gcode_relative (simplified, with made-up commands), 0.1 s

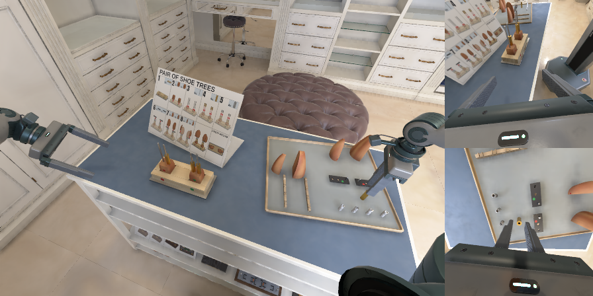R 341 -632 78, 0 0 -100, 69 -73 0, 33. L 720 219 134, -24 -75 -62, -95 30 0, 128. Base. Head -19 46. Camera 131 -28 680, 66 -23 -72, -33 -95 0

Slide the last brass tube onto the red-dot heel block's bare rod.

T1 G91 G1 X0.3 Y-0.5 Z-7.0
